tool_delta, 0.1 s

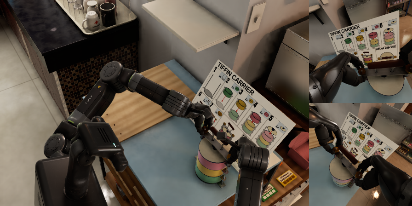R 274 891 590, -25 96 16, 55 0 84, 22, tips 15 27 124, 24 64 126, 6 64 126, -10 40 66, -21 39 59. L 194 892 712, 24 96 -17, -59 0 -80, 21, tips 15 -29 125, 24 -65 126, 6 -66 126, -10 -40 66, -21 -39 60. Base. Camera 1088, 1 73 69, 100 -1 0

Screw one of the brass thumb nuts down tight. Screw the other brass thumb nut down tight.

R500500500500500500484t500505499i500496500m500497500r500500499l500500500 L500500500500500500484t501490497i499506498m500506498r500500498l500500498 B500500500
